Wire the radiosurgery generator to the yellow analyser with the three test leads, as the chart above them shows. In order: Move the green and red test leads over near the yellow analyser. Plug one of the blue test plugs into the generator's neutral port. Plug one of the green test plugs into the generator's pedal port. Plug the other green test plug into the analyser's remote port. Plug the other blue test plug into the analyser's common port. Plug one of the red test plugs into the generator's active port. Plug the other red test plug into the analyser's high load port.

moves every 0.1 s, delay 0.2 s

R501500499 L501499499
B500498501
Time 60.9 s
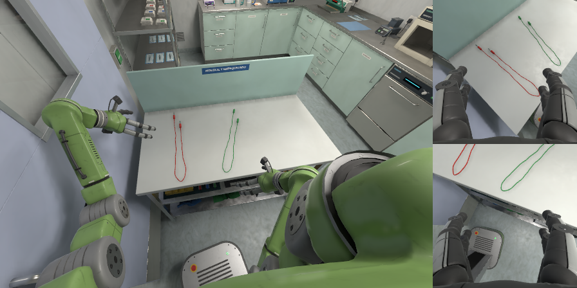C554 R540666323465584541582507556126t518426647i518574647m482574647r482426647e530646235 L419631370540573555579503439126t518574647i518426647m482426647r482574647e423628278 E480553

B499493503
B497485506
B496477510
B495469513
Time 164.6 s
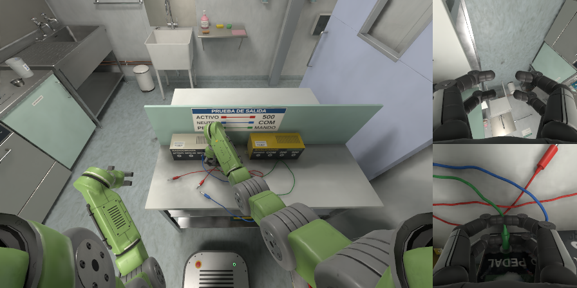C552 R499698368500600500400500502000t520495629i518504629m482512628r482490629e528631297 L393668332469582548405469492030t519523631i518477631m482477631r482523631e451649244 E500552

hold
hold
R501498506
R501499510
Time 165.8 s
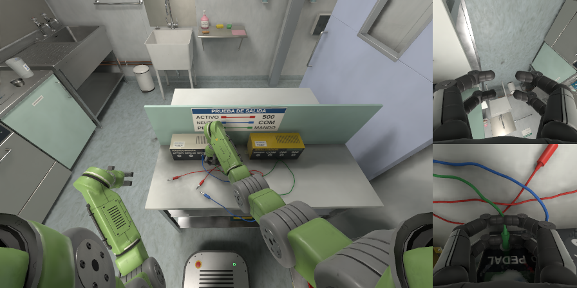C552 R499698369500600500400500502000t520495629i518504629m482512628r482490629e527630299 L393667332469582548405469492030t519523631i518477631m482477631r482523631e451649244 E500552

R501499498
hold
hold
Ri500469470m500468473r500532472
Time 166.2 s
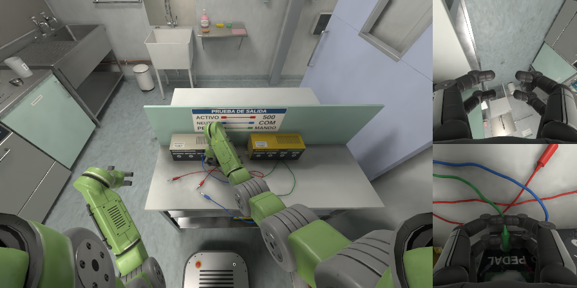C552 R499698367500600500400500502000t520495629i518504629m482512628r482490629e528631295 L393668331469582548405469492030t519523631i518477631m482477631r482523631e451649242 E500552

Rt499515487i500478480m500475482r500525481
Rt499499497i500498495m500493495r500506495
Rt499486501i500515501m500507501r500491501
R501500499t499484502i500518502m500510502r500489501
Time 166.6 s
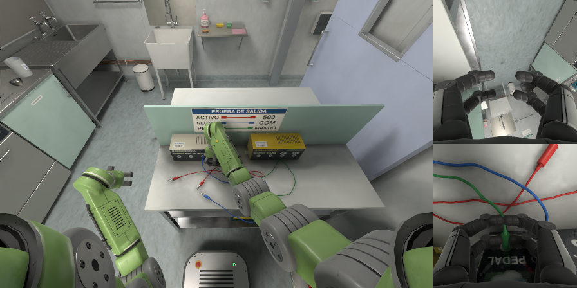C552 R499698367500600500400500502000t519494629i518504628m482512629r482489629e528631295 L393668331469582548405469492030t519523631i518477631m482477631r482523631e451649242 E500552

Rt499483503i500520503m500511503r500488502
Rt500493502i500510502m500507502r500493502
Rt500499501i500502501m500501501r500498501
Rt500502500m500499500r500501500
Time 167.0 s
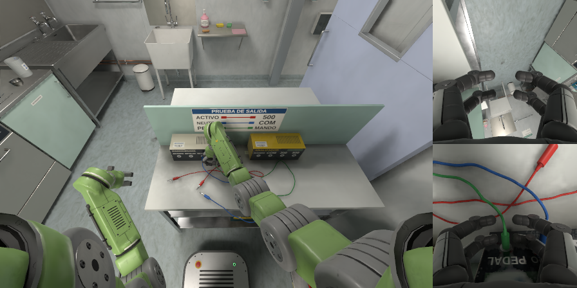C552 R499698367500600499400500502028t518478631i518522630m482521631r482479630e528631295 L393668331469582548405469492030t519523631i518477631m482477631r482523631e451649242 E500552

Ri500498500
hold
hold
R501489493t500499500i500502500m500501500r500499500
R501479486
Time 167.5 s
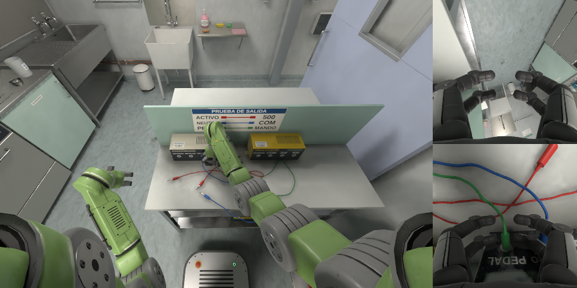C552 R499698367500600499400500502027t518479631i518521631m482522631r482478631e528631296 L393668331469582548405469492030t519523631i518477631m482477631r482523631e451649242 E500552

R502472481501499500500
R505470477502496500500t500499500r500499500
R512475477504492500500
R519484480506487499500
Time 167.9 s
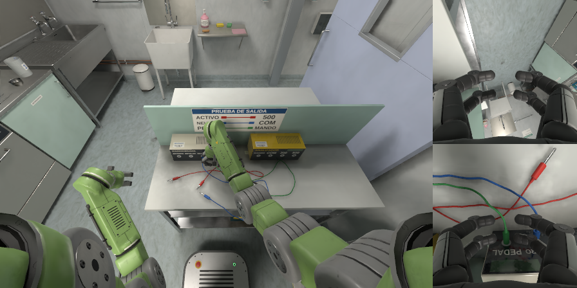C552 R499689361500600501400500501030t518478631i518523631m482522631r482478631e529634291 L393668330469582548405469492030t519523631i518477631m482477631r482523631e451649242 E500552

R523492483507485498500
R523496485508484498500
R523497486508484499500
R523497486508484499500
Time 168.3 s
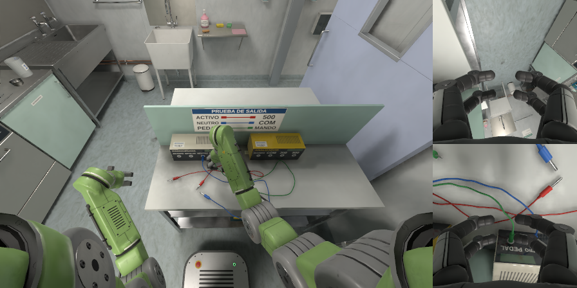C552 R507683353500599511402502482030t518477631i518523631m482522631r482477631e534640279 L393668331469582548405469492030t519523631i518477631m482477631r482523631e451649242 E500552

R523497486508484499500
R524498486507484498500
R524499486506484498500
R525500485505483498500
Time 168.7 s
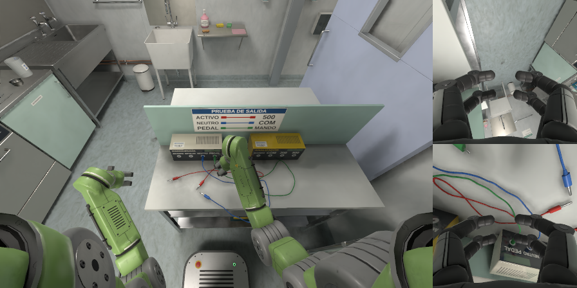C552 R516682348497597523409507460030t518477631i518523631m482522631r482477631e541645267 L393668331469582548405469492030t519523631i518477631m482477631r482523631e451649242 E500552

R525502485503483498500
R525503486501483498500
R525504486499482497500
R524505486498482497500
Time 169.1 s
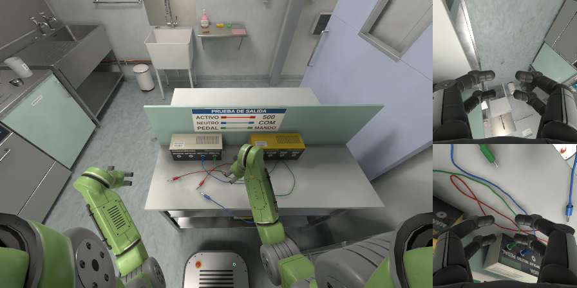C552 R527682342493596527422512438030t518477631i518523631m482522631r482477631e546648256 L393668331469582548405469492030t519523631i518477631m482477631r482523631e451649243 E500552

R524507486497483496500
R524508487495484496500
R523509487494484495500
R522509487493484495500
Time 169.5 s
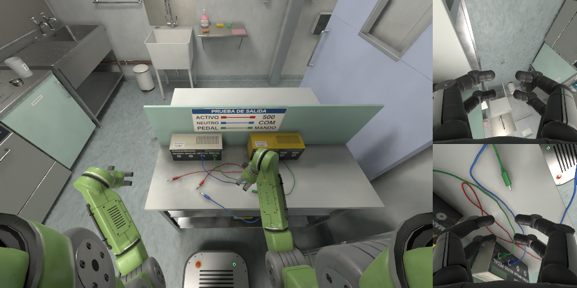C552 R538685336491598520444512418030t518477631i518523631m482522631r482477631e549648250 L393668331469582548405469492030t519523631i518477631m482477631r482523631e451649243 E500552

R522509487493484495500
R522509488493484495500
R521509488493485495500
R519508489493486495500
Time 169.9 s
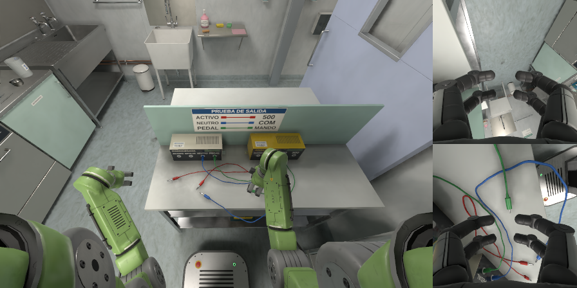C552 R547689331494599510463507407030t518477631i518523631m482522631r482477631e549647250 L393668331469582548405469492030t519523631i518477631m482477631r482523631e451649243 E500552

R515506491495489496500
R510504494497493497500
R505502496498496498500
hold
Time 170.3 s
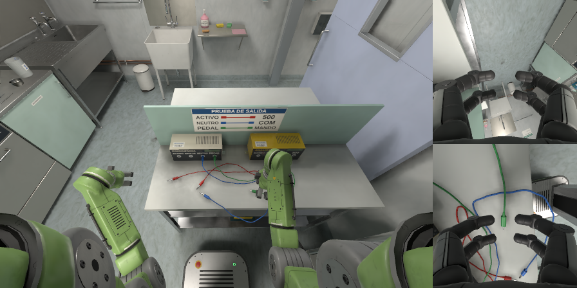C552 R554692327499600501481500402030t518477631i518523631m482522631r482477631e550645251 L393668331469582548405469492030t519523631i518477631m482477631r482523631e451649243 E500552

R500500499500500500500
hold
hold
R499510501501503500500t500503500i500497500m500498500r500503500
R498521503501505500500t500506498i500492497m500492497r500508497
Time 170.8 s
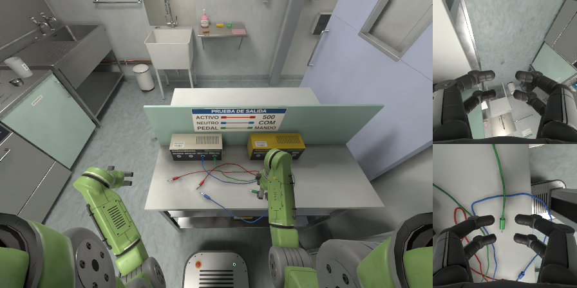C552 R555693326500600499483499401030t518477631i518523631m482522631r482477631e550645251 L393668331469582548405469492030t519523631i518477631m482477631r482523631e451649243 E500552

R498528503501506500500t500502500i500498500m500498500r500502500
R499528502501505500500t500505497i500491496m500491496r500509496
R499524501t500499501i500502501m500502501r500498501
R500517500
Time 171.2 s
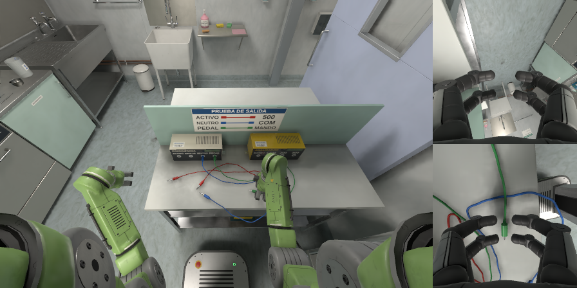C552 R554702328500600500476500403022t518481630i518519630m482518630r482482630e550647251 L393668331469582548405469492030t519523631i518477631m482477631r482523631e451649243 E500552

R500508499i500504502
R500502498
hold
Rt500504500i500498500m500497500r500502500
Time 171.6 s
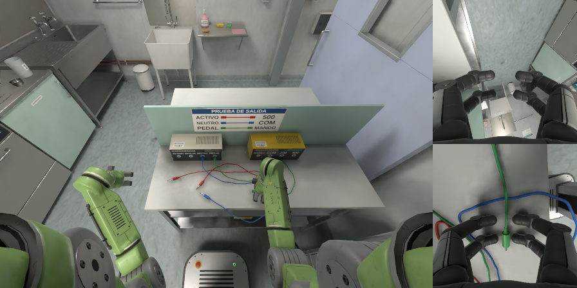C552 R554708328500600501475501403023t518481630i518520630m482519630r482480630e549649251 L393668331469582548405469492030t519523631i518477631m482477631r482523631e451649243 E500552

Rt500506500i500495500m500495500r500505500
Rt500506500
Ri500495500m500495500r500505500
Rt500502500i500495500m500495500r500505500
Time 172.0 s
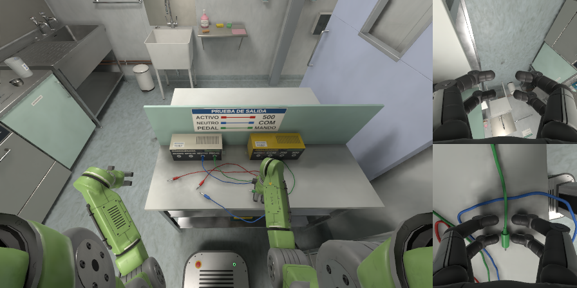C552 R554708328500600501475501403015t518486630i518516630m482516630r482484630e550649251 L393668331469582548405469492030t519523631i518477631m482477631r482523631e451649243 E500552

Rt500502500m500495500
Rt500503500i500495500m500501500r500499500
Rt500503500i500495500m500501500r500499500
Rt500504500
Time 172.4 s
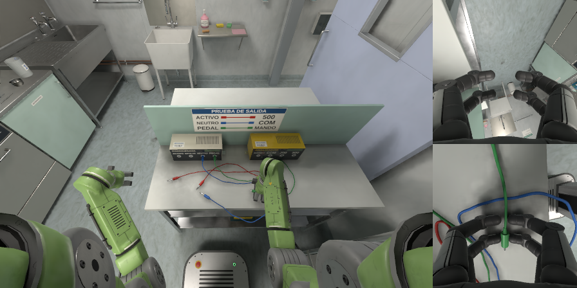C552 R554708328500600501475501403008t518488630i518512630m482513631r482486631e550649251 L393668331469582548405469492030t519523631i518477631m482477631r482523631e451649243 E500552

Rt500504500i500495500
Rt500504500i500495500
Rt500504500
Rt500504497i500493496m500493497r500507497
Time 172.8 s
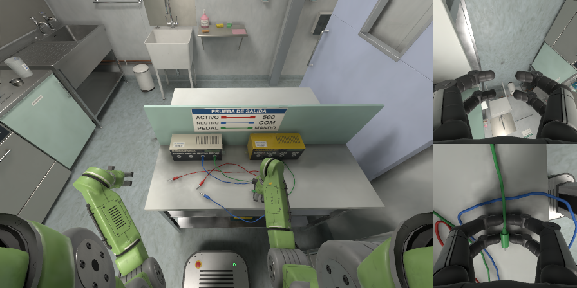C552 R554708328500600501475501403001t518491631i518508631m482514631r482485631e550649251 L393668331469582548405469492030t519523631i518477631m482477631r482523631e451649243 E500552

Rt500514489i500479484m500478486r500522486
Rt500522481i500468470m500468474r500532474
Rt500524479i500466466m500467470r500533470
Rt501523481i500467468r500532472
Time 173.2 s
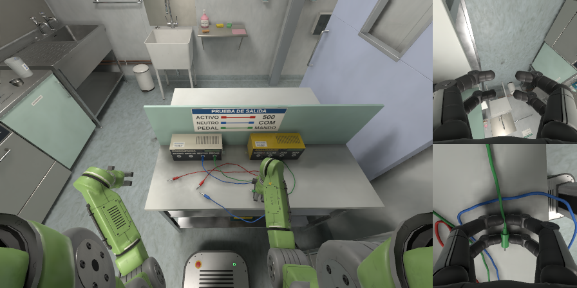C552 R554708328500600501475501403000t518493630i518507630m482512630r482488629e550649251 L393668331469582548405469492030t519523631i518477631m482477631r482523631e451649243 E500552

Rt501522482i500467470m500468472r500532473
Rt501519485i500470472
hold
Rt500519484i500469471m500468472
R500498500
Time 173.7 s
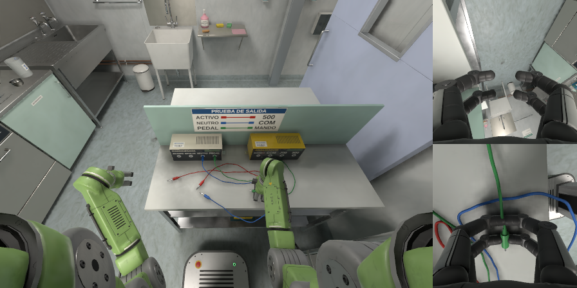C552 R554708328500600501475501403000t519496628i518505628m482511628r482489628e550649251 L393668331469582548405469492030t519523631i518477631m482477631r482523631e451649243 E500552

R500488502
R501478505
R500475517
R500477529499501500500
R501482535499506500500
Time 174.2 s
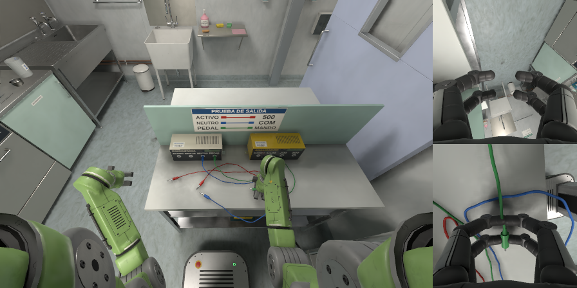C552 R554702330500600501475501403000t519496628i518505629m482511628r482489628e550647255 L393668331469582548405469492030t519523631i518477631m482477631r482523631e451649243 E500552

R502488534500511500500
R502493522500515500500
R502495509501517500500
R503497502501518500500
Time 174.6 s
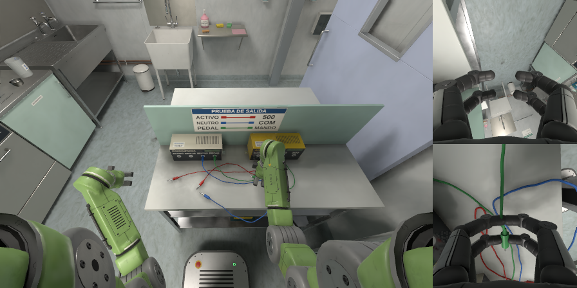C552 R554696343500600500467500406000t519496628i518505629m482511628r482489628e550645267 L393668331469582548405469492030t519523631i518477631m482477631r482523631e451649243 E500552

R503497502501518500500
R503498503500519500500
R503498504500519500500
R503498504500518500500
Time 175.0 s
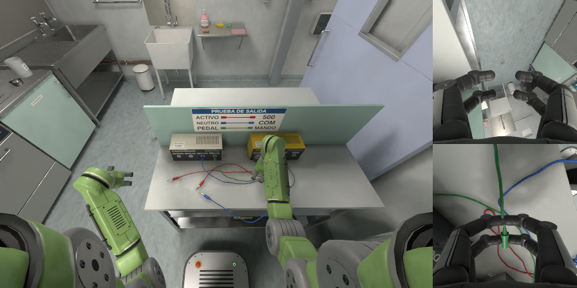C552 R555695346500600500444500417000t519496628i518505629m482511628r482489628e551644270 L393668331469582548405469492030t519523631i518477631m482477631r482523631e451649242 E500552

R503498503500518500500
R502498503500518500500
R502497503500518500500
R503498502500519500500
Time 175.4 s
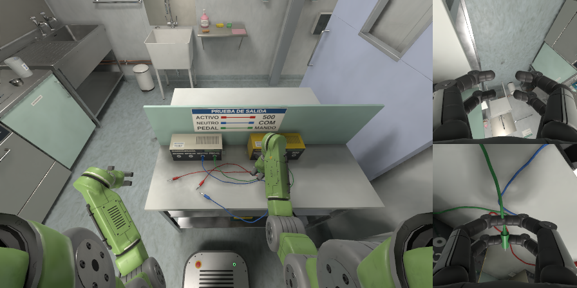C552 R557694348500600500423500436000t519496628i518505629m482511628r482489628e551644271 L393668331469582548405469492030t519523631i518477631m482477631r482523631e451649242 E500552

R503498503500519500500
R502497503500518500500
R502498503500518500500
R503498503500518500500
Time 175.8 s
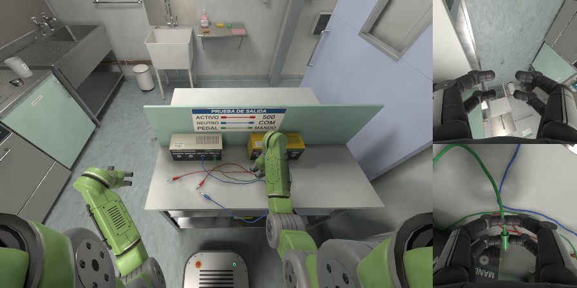C552 R558693350500600500408500460000t519496628i518505629m482511628r482489628e551644274 L393668331469582548405469492030t519523631i518477631m482477631r482523631e451649243 E500552

R503498504500518500500
R503502508500517500500
R502506512501514500500
R501510514501508500500
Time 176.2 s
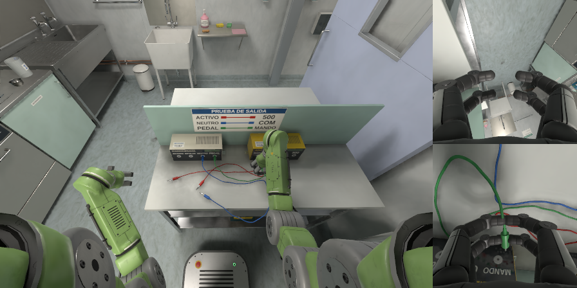C552 R559693351500600500401500487000t519496628i518505629m482511628r482489628e552643276 L393668331469582548405469492030t519523631i518477631m482477631r482523631e451649242 E500552

R501511514
R500506509
R500501502500500500500
R500499499
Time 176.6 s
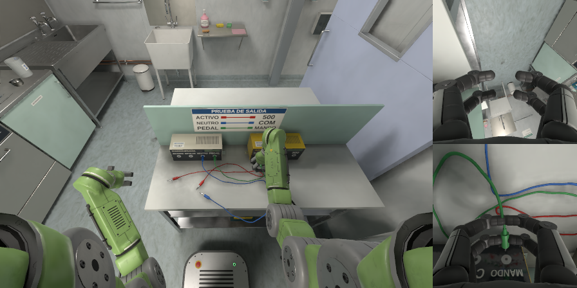C552 R559697357500600500400500500000t519496628i518505629m482511628r482489628e552642281 L393668331469582548405469492030t519523631i518477631m482477631r482523631e451649242 E500552

hold
hold
hold
hold
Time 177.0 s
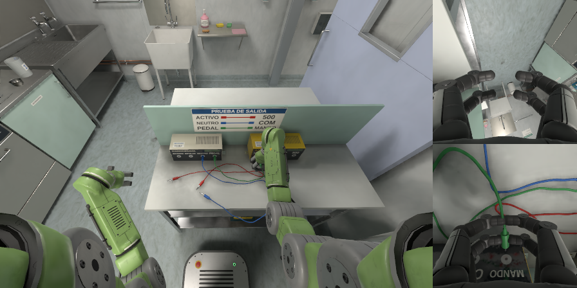C552 R559697358500600500400500500000t519496628i518505629m482511628r482489628e552642282 L393668331469582548405469492030t519523631i518477631m482477631r482523631e451649242 E500552

hold
hold
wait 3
R500500505501500500500
R500500511
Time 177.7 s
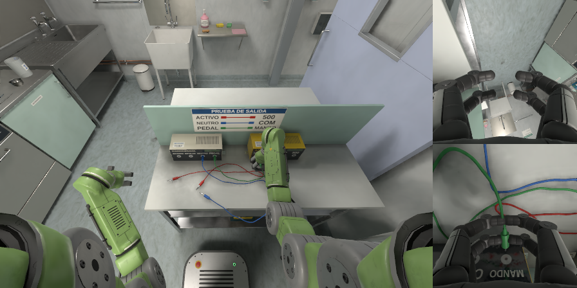C552 R559697358500600500400500500000t519496628i518505629m482511628r482489628e552642282 L393668331469582548405469492030t519523631i518477631m482477631r482523631e451649242 E500552

R499500513501500500500
R499500512
R500500510
R500499507
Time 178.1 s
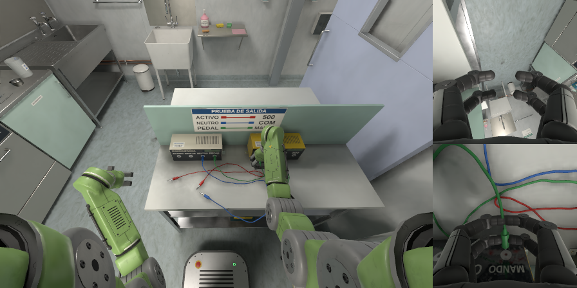C552 R559698362500600501400500500000t519496628i518505629m482511628r482489628e552640285 L393668331469582548405469492030t519523631i518477631m482477631r482523631e451649242 E500552

R500499504501500500500
hold
R501499501
hold
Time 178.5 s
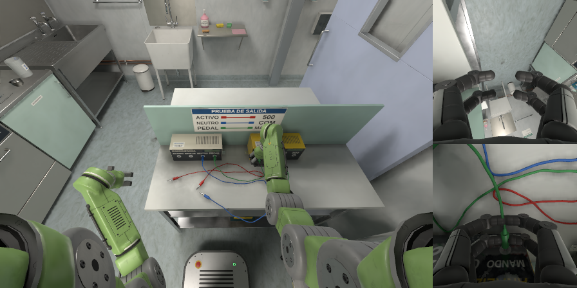C552 R559698366500600501400500500000t519496628i518505629m482511628r482489628e553639288 L393668331469582548405469492030t519523631i518477631m482477631r482523631e451649243 E500552

R501499502
R501499506
R500499511
R500498513
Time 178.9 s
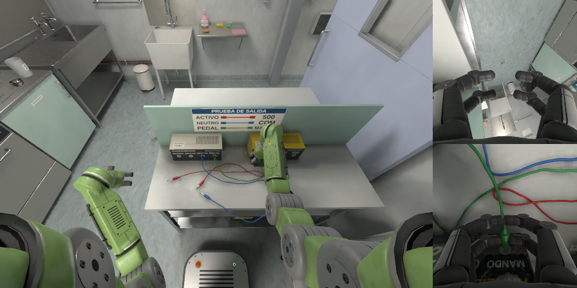C552 R559698366500600502400500500000t519496628i518505629m482511628r482489628e553639288 L393668331469582548405469492030t519523631i518477631m482477631r482523631e451649243 E500552

R501498515m500468473
R501499512
R501499510
R501499507
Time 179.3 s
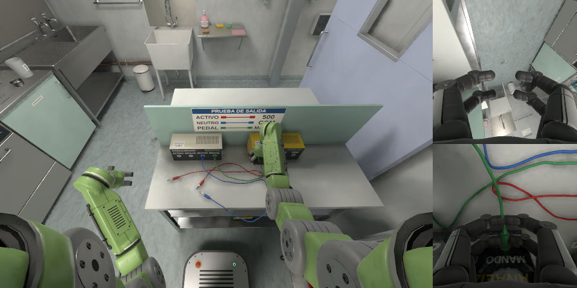C552 R559698370500600501400500501000t519496628i518505629m482511628r482489628e553637293 L393667332469582548405469492030t519523631i518477631m482477631r482523631e451649244 E500552

R501499503
R501499500
R501499497
hold
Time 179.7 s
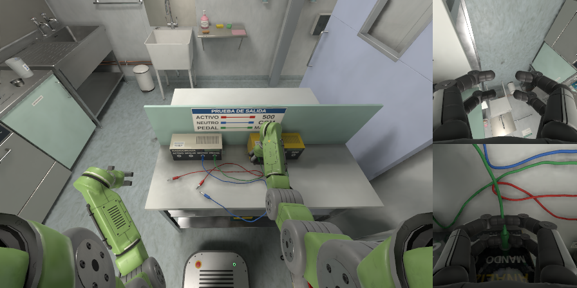C552 R559698369500600502400500500000t519496628i518505629m482511628r482489628e553637292 L393668331469582548405469492030t519523631i518477631m482477631r482523631e451649244 E500552

hold
R500499498
hold
Rt499519484
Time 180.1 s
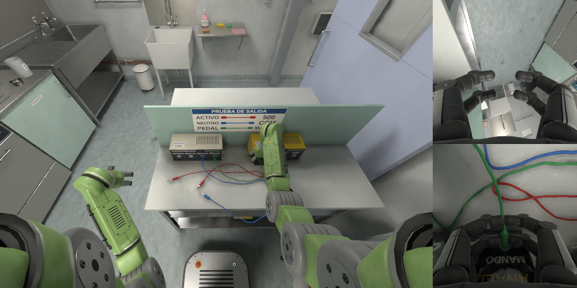C552 R559698367500600502400500500000t519496628i518505629m482511628r482489628e553638289 L393668331469582548405469492030t519523631i518477631m482477631r482523631e451649242 E500552

Rt499512490i500477481m500475483r500525483
R500499499t499496499i500497496m500493496r500507496
Rt500484504i500514502m500508502r500492502
Rt500483504i500518502m500511502r500490502
Rt500485503i500520502m500512502r500489502
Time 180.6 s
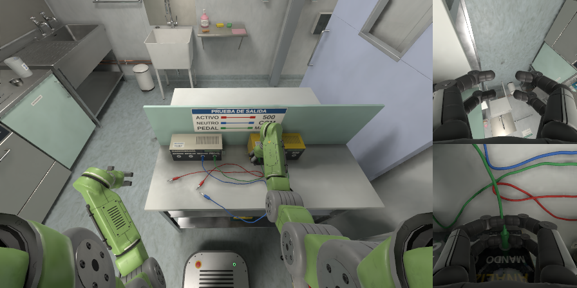C552 R559698368500600502400500500000t518493628i518505628m482511629r482488629e553638289 L393668331469582548405469492030t519523631i518477631m482477631r482523631e451649242 E500552

Rt500495500i500510501m500507501r500493501
Ri500502500m500502500r500498500
Ri500498500m500499500r500501500
R500497498t500499500i500499500m500501500r500499500
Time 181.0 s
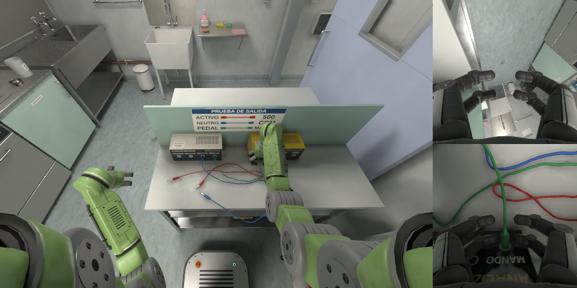C552 R559698368500600502400500500030t518478631i518523631m482523630r482477630e553638290 L393668331469582548405469492030t519523631i518477631m482477631r482523631e451649242 E500552

R500488492i500501500m500501500r500499500
R500478485i500501500
R497470478501498500500
R492469474503496500500
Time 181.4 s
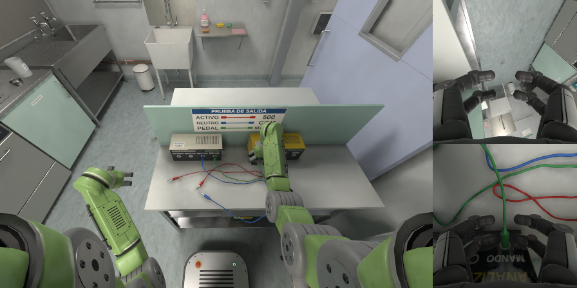C552 R559696366500600502400500500029t518477631i518522631m482523630r482477630e553638288 L393668331469582548405469492030t519523631i518477631m482477631r482523631e451649242 E500552

R481477474507492500500
R472486475510488500500
R468492477512486500500
R466495479512485500500
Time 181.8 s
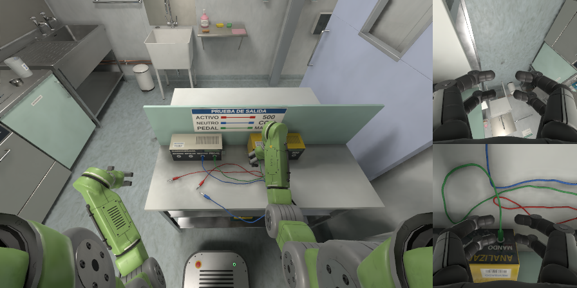C552 R555684357500600508400501494030t518477631i518523631m482523630r482477630e551642278 L393668331469582548405469492030t519523631i518477631m482477631r482523631e451649242 E500552

R465497478512485500500
R465498477511485500500
R463499475508483499500
R460502474505482499500
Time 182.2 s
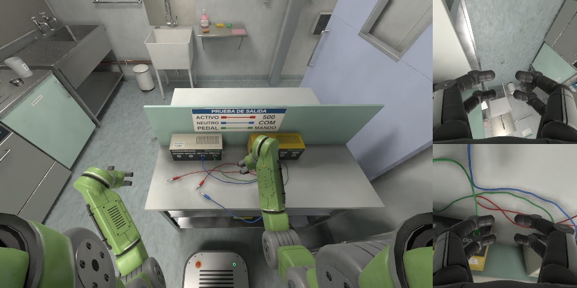C552 R540682348497597525404505473030t518477631i518523631m482523630r482477630e548648260 L393668331469582548405469492030t519523631i518477631m482477631r482523631e451649243 E500552

R460505473501482498500
R460508473497482497500
R462509475494483496500
R465510476491484496500
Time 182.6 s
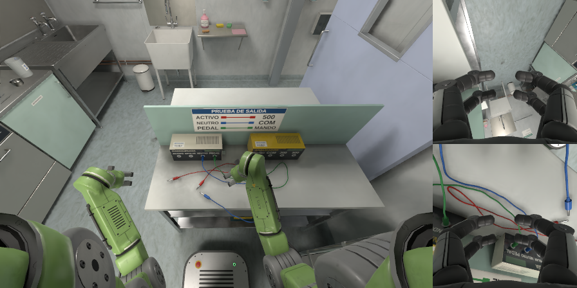C552 R523683338492595532414510450030t518477631i518523631m482523630r482477630e548650249 L393668331469582548405469492030t519523631i518477631m482477631r482523631e451649243 E500552

R467511477489485495500
R468512478488486495500
R469511479489487495500
R472510480490488495500
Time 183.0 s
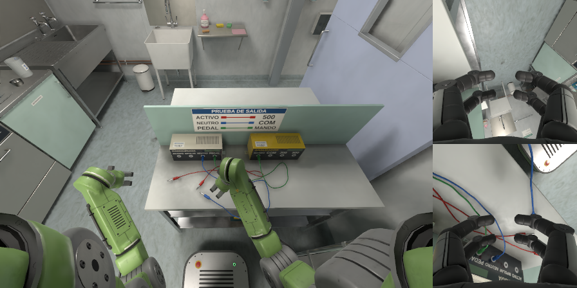C552 R505688326494599516431508428030t518477631i518523631m482523630r482477630e544648252 L393668331469582548405469492030t519523631i518477631m482477631r482523631e451649243 E500552

R478508484492490496500
R486505489494493498500
R494502494
R499500498499499500500
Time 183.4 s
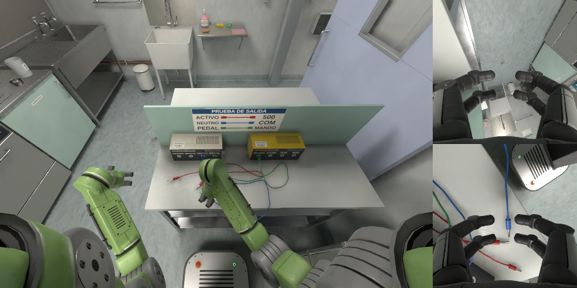C552 R495692319499600503444502418030t518477631i518523631m482523630r482477630e540647256 L393668331469582548405469492030t519523631i518477631m482477631r482523631e451649243 E500552

R501499499
hold
hold
R501501500t500501500i500499500
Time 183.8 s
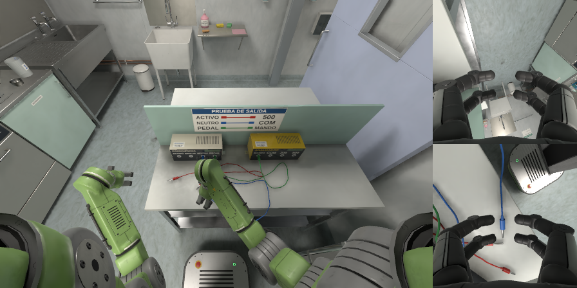C552 R493693318500600500446500416030t518477631i518523631m482523630r482477630e538647257 L393668331469582548405469492030t519523631i518477631m482477631r482523631e451649243 E500552

R500511502t500503499i500497499m500497499r500503499
R500521504t500510495i500485493m500486493r500515493
R501527504t500502499i500497499m500497499r500503499
R500528504t500508496i500487494m500487494r500513494
